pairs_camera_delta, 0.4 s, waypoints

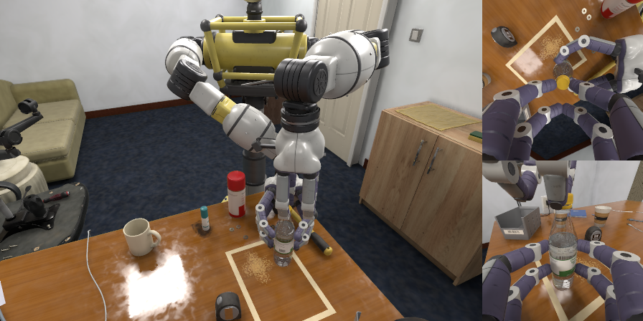R 129 229 827, -14 74 -66, -99 -6 13, 49, tips 30 -36 234, 29 38 234, -29 38 234, -29 -36 234. L 153 125 740, 9 86 50, 30 -51 81, 24, tips 29 25 234, 29 -25 233, -29 -10 233, -29 9 233. Camera 721, -1 -85 -53

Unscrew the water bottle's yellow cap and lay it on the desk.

R: position x=+0 y=+2 z=+2 rotation rx=+0.2 ry=+0.0 rz=+0.0 grip=-15 thumb thumb_x=+0 thumb_y=+14 thumb_z=-4 index index_x=+0 index_y=-21 index_z=-7 middle middle_x=+0 middle_y=-21 middle_z=-6 ring ring_x=+0 ring_y=+20 ring_z=-6 | L: position x=+1 y=-4 z=+7 rotation rx=-0.3 ry=-13.9 rz=-8.7 grip=-15 thumb thumb_x=+0 thumb_y=-21 thumb_z=-9 index index_x=+0 index_y=+30 index_z=-13 middle middle_x=+0 middle_y=+29 middle_z=-15 ring ring_x=+0 ring_y=-28 ring_z=-15
